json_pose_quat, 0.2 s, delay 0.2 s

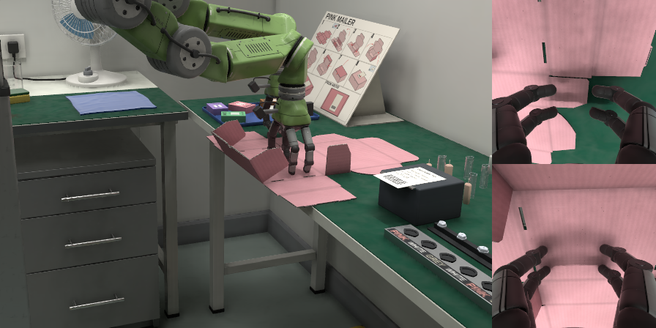R 534 -38 770, 1 0 -100, -2 100 0, 79, tips 19 -48 147, 18 47 147, -18 48 147, -18 -48 147. L 607 161 778, 0 -11 -99, -2 99 -11, 47, tips 18 32 130, 18 -32 131, -18 -32 130, -18 31 131. Base. Camera -136 -1403 1281, 36 87 -32, 93 -38 2
{"right": {"position": [0.534, -0.038, 0.770], "rotation": [0.004, -0.011, 1.000, 0.002], "gripper": 0.079, "thumb": [0.019, -0.048, 0.147], "index": [0.018, 0.047, 0.147], "middle": [-0.018, 0.048, 0.147], "ring": [-0.018, -0.048, 0.147]}, "left": {"position": [0.607, 0.161, 0.778], "rotation": [0.001, -0.011, 0.999, -0.054], "gripper": 0.047, "thumb": [0.018, 0.032, 0.130], "index": [0.018, -0.032, 0.131], "middle": [-0.018, -0.032, 0.130], "ring": [-0.018, 0.031, 0.131]}, "base": [0.000, 0.000, 0.000]}

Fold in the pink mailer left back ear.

{"right": {"position": [0.530, -0.039, 0.753], "rotation": [-0.001, -0.009, 1.000, 0.001], "gripper": 0.082, "index": [0.018, 0.051, 0.148], "middle": [-0.018, 0.047, 0.147], "ring": [-0.018, -0.044, 0.148]}, "left": {"position": [0.609, 0.162, 0.764], "rotation": [0.000, -0.011, 0.999, -0.054], "thumb": [0.018, 0.032, 0.131], "middle": [-0.018, -0.032, 0.131], "ring": [-0.018, 0.032, 0.131]}}
